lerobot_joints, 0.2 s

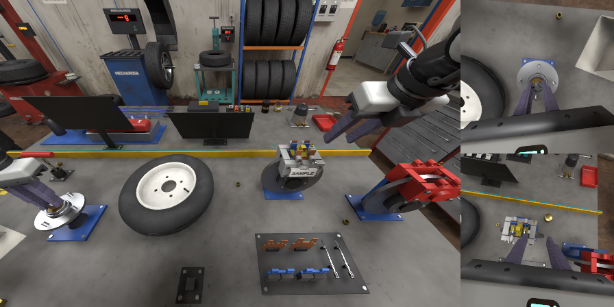R joints 121 65 -99 117 -90 86 52, 479 -290 1129, 43 0 -91, 1 -100 0, 50. L joints 64 85 -67 87 -92 87 -164, 397 554 938, 0 -1 -100, -23 97 -1, 23. Torso joints 401. Base. Head 0 43. Camera 153 0 1375, 73 0 -68, 0 -100 0
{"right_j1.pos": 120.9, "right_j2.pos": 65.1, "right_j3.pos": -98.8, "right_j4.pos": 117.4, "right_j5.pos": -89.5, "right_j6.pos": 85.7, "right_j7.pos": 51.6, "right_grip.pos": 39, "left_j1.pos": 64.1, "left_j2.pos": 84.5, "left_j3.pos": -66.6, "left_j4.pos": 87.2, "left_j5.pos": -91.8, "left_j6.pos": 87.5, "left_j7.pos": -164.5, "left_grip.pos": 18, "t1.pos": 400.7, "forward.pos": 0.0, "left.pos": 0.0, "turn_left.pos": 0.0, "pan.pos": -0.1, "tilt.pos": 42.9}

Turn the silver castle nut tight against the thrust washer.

{"right_j1.pos": 120.9, "right_j2.pos": 65.2, "right_j3.pos": -98.8, "right_j4.pos": 117.4, "right_j5.pos": -89.5, "right_j6.pos": 85.7, "right_j7.pos": 51.6, "right_grip.pos": 39, "left_j1.pos": 64.0, "left_j2.pos": 84.9, "left_j3.pos": -66.7, "left_j4.pos": 87.2, "left_j5.pos": -91.0, "left_j6.pos": 86.9, "left_j7.pos": -164.8, "left_grip.pos": 27, "t1.pos": 400.6, "forward.pos": -0.1, "left.pos": 0.0, "turn_left.pos": 0.0, "pan.pos": -0.1, "tilt.pos": 42.9}
